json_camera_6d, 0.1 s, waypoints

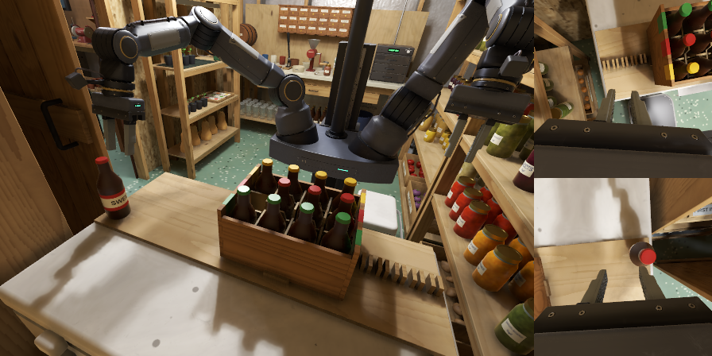R -356 -74 611, -14 94 31, -93 -23 29, 49. L 380 -47 497, -26 93 26, -80 -36 48, 23. Base. Camera 500, 5 -84 -53
{"right": {"position": [-0.356, -0.074, 0.611], "rotation": [-0.345, 0.245, -0.906, -0.928, -0.235, 0.289], "gripper": 0.049}, "left": {"position": [0.380, -0.047, 0.497], "rotation": [-0.543, 0.089, -0.835, -0.800, -0.357, 0.482], "gripper": 0.023}, "base": [0.000, 0.000, 0.000]}

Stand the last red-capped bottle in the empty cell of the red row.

{"right": {"position": [-0.404, -0.074, 0.611], "rotation": [-0.334, 0.243, -0.911, -0.931, -0.233, 0.279], "gripper": 0.049}, "left": {"position": [0.380, -0.047, 0.497], "rotation": [-0.541, 0.094, -0.836, -0.803, -0.355, 0.480], "gripper": 0.023}, "base": [0.000, 0.000, 0.000]}
